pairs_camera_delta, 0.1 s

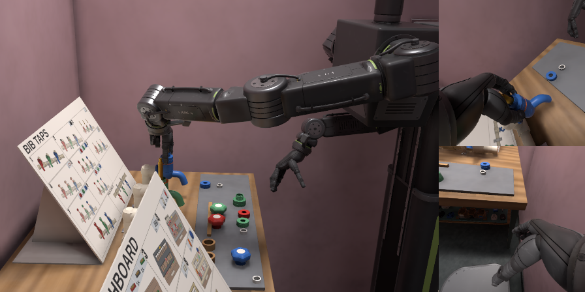R 216 128 1452, 6 97 -23, -89 16 43, 81, tips 13 -10 103, 18 89 104, 3 90 105, -11 90 102, -24 88 86. L -146 30 1263, -3 94 33, -1 33 -94, 31, tips 15 -16 105, 21 -61 105, 6 -60 105, -9 -34 48, -18 -35 43. Camera 570, 3 -94 -33

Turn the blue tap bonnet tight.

R: position x=+0 y=+0 z=+0 | L: position x=+0 y=+0 z=+0 rotation rx=+0.2 ry=-22.7 rz=-7.9 grip=+2 thumb thumb_x=+0 thumb_y=+0 thumb_z=-1 index index_x=+0 index_y=-3 index_z=+0 middle middle_x=+0 middle_y=-2 middle_z=+0 ring ring_x=+0 ring_y=+0 ring_z=+0 little little_x=+0 little_y=+0 little_z=+0
